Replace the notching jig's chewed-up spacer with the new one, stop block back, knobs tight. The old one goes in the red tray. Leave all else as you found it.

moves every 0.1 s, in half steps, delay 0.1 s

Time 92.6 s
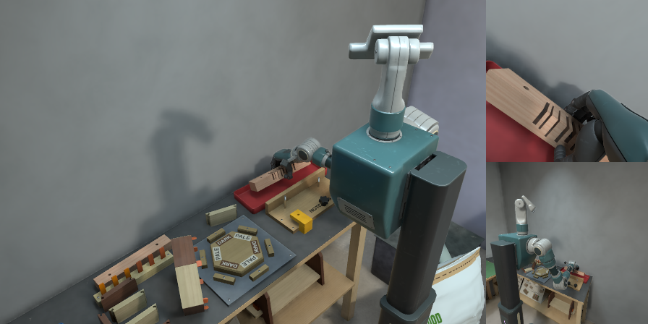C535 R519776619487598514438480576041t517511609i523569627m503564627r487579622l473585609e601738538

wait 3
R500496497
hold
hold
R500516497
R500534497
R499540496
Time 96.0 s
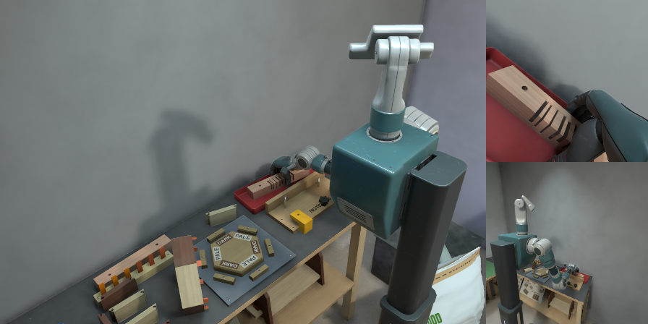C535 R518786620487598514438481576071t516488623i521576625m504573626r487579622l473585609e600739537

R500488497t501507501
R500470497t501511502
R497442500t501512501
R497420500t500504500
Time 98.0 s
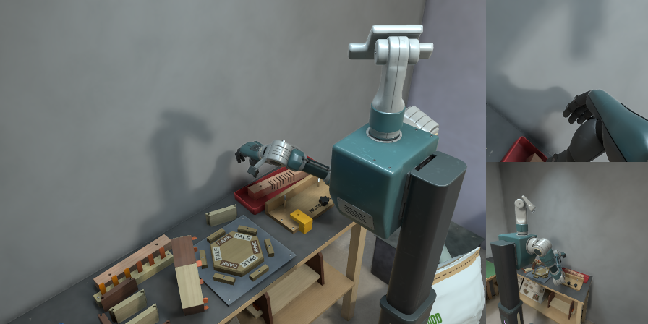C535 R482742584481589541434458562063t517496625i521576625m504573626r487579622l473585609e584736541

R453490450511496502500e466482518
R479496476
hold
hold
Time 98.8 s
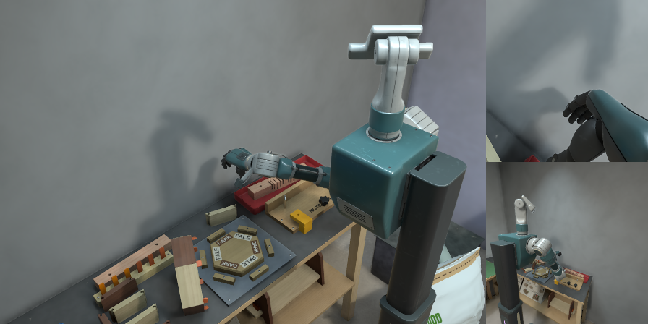C535 R474740576480587546433454558067t516495625i521581626m504575626r487577621l473584609e580733543

Rt499493499i502523499m502527500r502463463l506457480
Rm502526498r502474455l506459459
Rt499497499i501511497r502490464l502478456
Ri501504499l500497473
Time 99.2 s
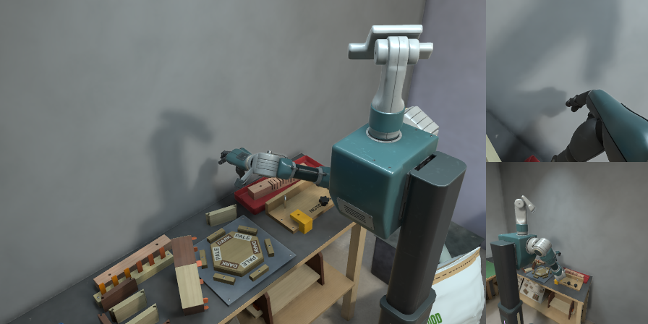C535 R474740576480587546433454558096t515488623i523603625m506606625r490540571l478538566e580733543

Rt500499500l501501490
Rr500500497l501500496
R498498494t500507502i500497501m500497501
R485494484504498502500t500513501i500491501m500491500
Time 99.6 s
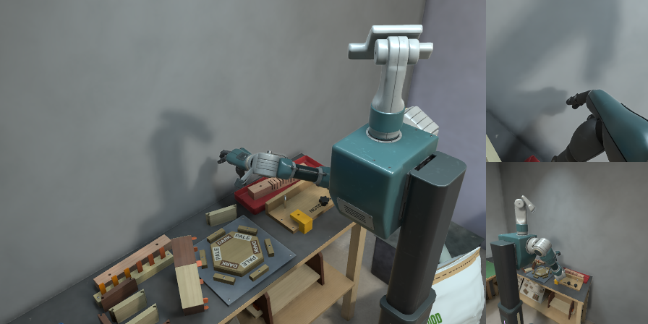C535 R473740576480587546433454558096t515489623i524605625m506606625r490540566l479539560e580733543

R473490470508498501500t500513501i500486501m500488500
R475492474t500510500i500489500m500488500
Ri500490499m500488500
Rt500504498i500489499m500488500
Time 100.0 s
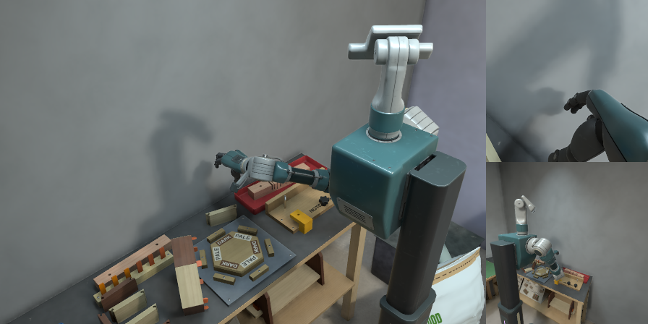C535 R469739572479585549433451556072t515503625i524589625m506591625r490540566l479539560e576733541

Rt500509500i500490500m500488500
Rt500510500m500495500
Rt500505500m500496500
R499498496t500503500e500496510
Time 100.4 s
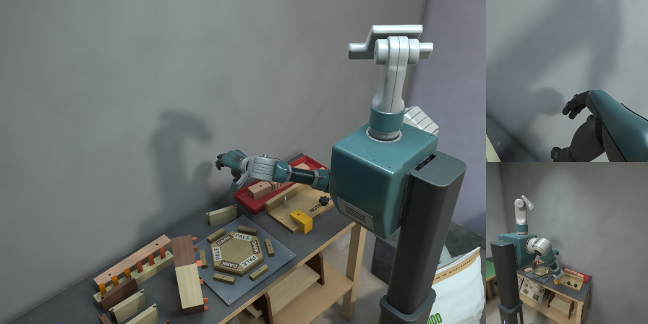C535 R469739572479585549433451556053t515512624i524580625m506581625r490540566l479539560e576733541

Rt500502500i500497500m500497500e502480539
R499500498t501513499i500493500m500493499r500501498l500501498e502462566
Rt500502500i500499500m500499500r500501500l500501500e499448578
Rt500498500i500503500m500502500r500500501e495442576
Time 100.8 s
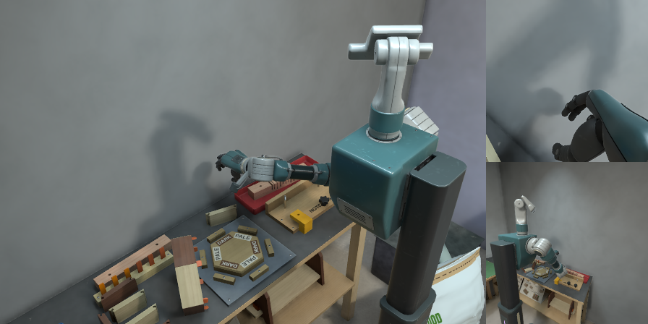C535 R469739572479585549433451556040t516520624i524575626m506575625r490541565l479539558e576727552

Re493438570
Re488434564
R502500496e484432559
Re482430553
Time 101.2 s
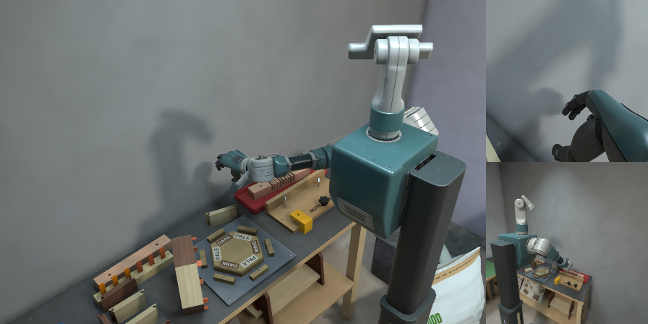C535 R469739572479585549433451556050t515514624i524579625m506579625r490540566l478540560e574714565

Re480426547
Re476424541
R499498498e474424535
Re480444523
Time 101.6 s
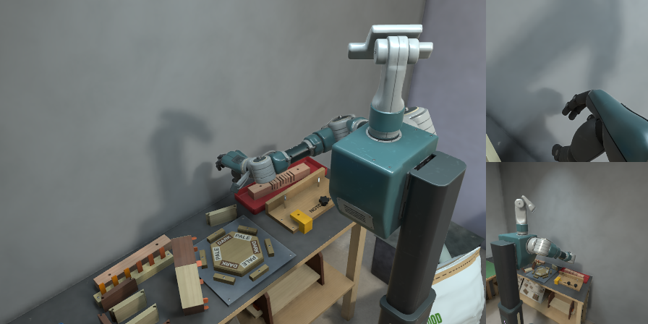C535 R469739572479585549433451556050t515514624i524579625m506579625r490540566l478540560e569699574

R502498499
hold
hold
hold
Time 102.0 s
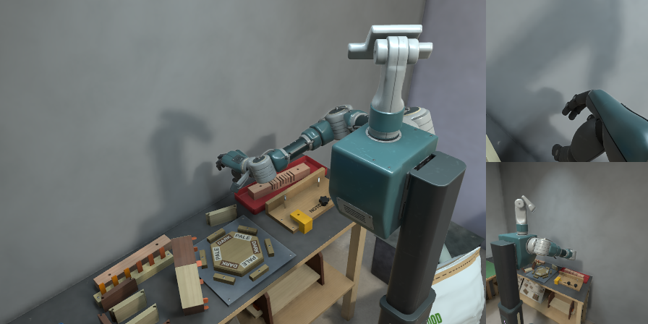C535 R469739572479585548433451556050t515514624i524579625m506579625r490540566l478540560e568695575

hold
B500504500
B500512500
B501523500
B501533500
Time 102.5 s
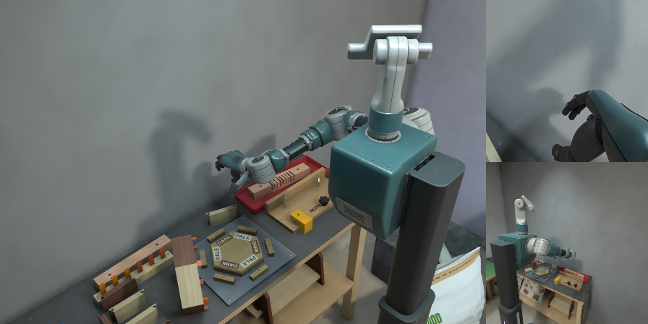C535 R465739569479585548433451556050t515514624i524579625m506579625r490540566l478540560e564695572

B501542500
B501549500
B502555500
B502560499
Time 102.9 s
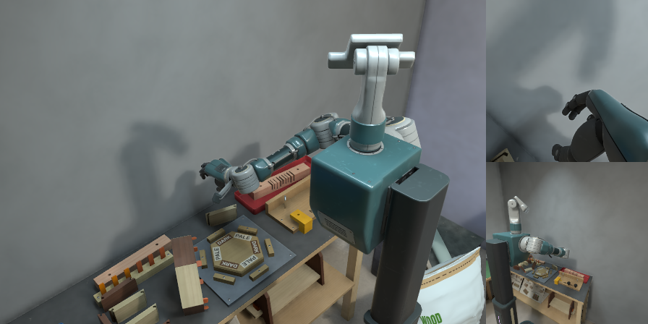C535 R449739555479585548433451556050t515514624i524579625m506579625r490540566l478540560e550695559

B503565499
B502568499
B502569500
B502568500
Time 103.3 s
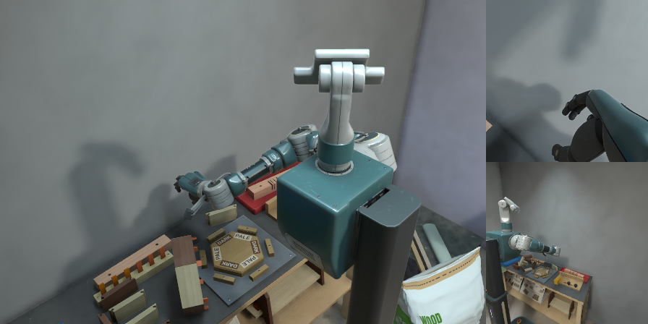C535 R430739539479585548433451556050t515514624i524579625m506579625r490540566l478540560e529695542

B503566500
B502562500
B502558500
B501552500
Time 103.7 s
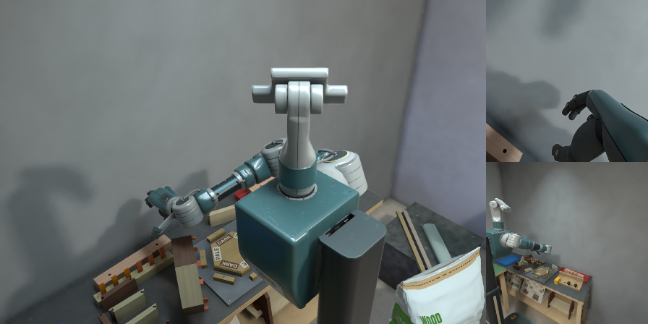C535 R408739520479585548433451556050t515514624i524579625m506579625r490540566l478540560e509695525

B501545499
B501537500
B501528500
B501518500
